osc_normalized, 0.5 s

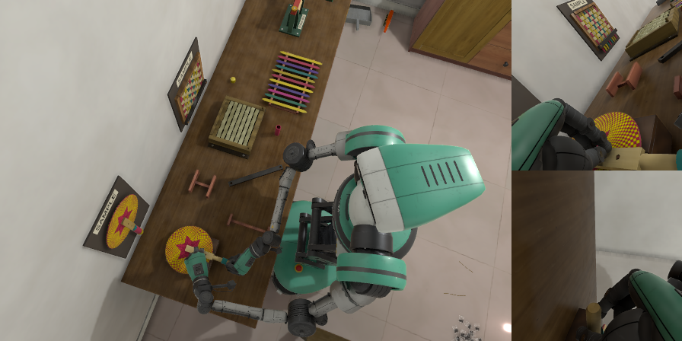R 460 218 51, 79 -2 -62, 6 100 4, 0, tips 24 34 124, 17 53 123, 7 45 63, -10 43 56, -22 42 51. L 571 201 69, 19 -38 -90, -39 81 -43, 0, tips 17 -51 122, 25 -54 126, 6 -48 123, -10 -43 56, -22 -42 51. Base. Camera 406 316 1413, 0 -35 -94, -99 -15 5

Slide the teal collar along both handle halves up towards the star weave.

[0.036, -0.008, -0.001, -0.002, -0.008, 0.000, 1.00, 0.000, -0.002, 0.000, -0.004, 0.006, 0.003, 0.000, 0.000, 0.000, 0.000, 0.000, 0.000, 0.000, 0.000, 0.000, 0.000, 0.000, 0.000, 0.000, 0.000, 0.000, 1.00, 0.000, 0.000, 0.000, 0.000, 0.000, 0.000, 0.000, 0.000, 0.000, 0.000, 0.000, 0.000, 0.000, 0.000, 0.000, 0.000, 0.000, 0.000]
